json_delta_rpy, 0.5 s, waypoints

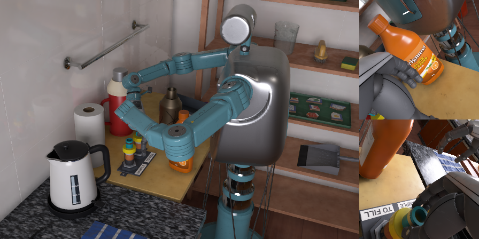R 457 81 936, 0 0 -100, -53 85 0, 33, tips 15 22 125, 21 69 125, 4 70 125. L 345 266 979, -4 2 -100, 45 89 0, 67, tips 15 -5 125, 21 -88 126, 4 -88 125. Base. Camera -45 1546 1849, 19 -86 -48, -97 -25 5

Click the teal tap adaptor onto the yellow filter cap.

{"right": {"position": {"x": 0.1, "y": -0.3, "z": 32.5}, "grip": 0.40, "thumb": {"thumb_x": 0.1, "thumb_y": -2.5, "thumb_z": 0.0}, "index": {"index_x": 0.0, "index_y": 3.3, "index_z": 0.0}, "middle": {"middle_x": 0.0, "middle_y": 2.6, "middle_z": 0.0}}, "left": {"position": {"x": 0.0, "y": 0.1, "z": -0.1}, "thumb": {"thumb_x": 0.4, "thumb_y": -0.1, "thumb_z": 0.0}, "index": {"index_x": 0.0, "index_y": -0.2, "index_z": 0.0}, "middle": {"middle_x": 0.1, "middle_y": 0.0, "middle_z": 0.0}}, "base": {"forward": -0.1, "left": 0.0, "turn_left": 0.0}}
